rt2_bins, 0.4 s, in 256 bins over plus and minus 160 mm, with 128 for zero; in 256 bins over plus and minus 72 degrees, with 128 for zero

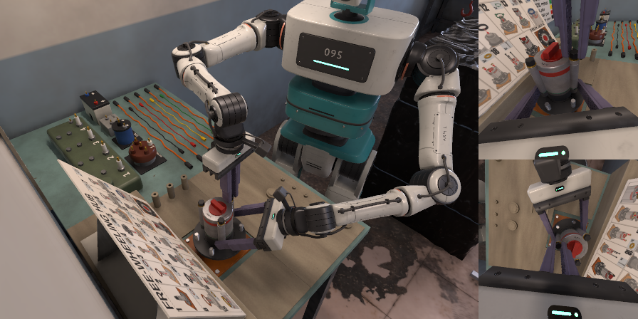R 522 -86 985, 0 0 -100, 99 -15 0, 14. L 559 -74 890, 24 -83 -50, -96 -27 0, 95. Base. Camera 964 210 1602, -62 -38 -68, -53 85 1

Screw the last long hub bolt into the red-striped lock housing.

0 128 128 128 128 128 116 198 128 128 128 128 128 128 84 128 128 128
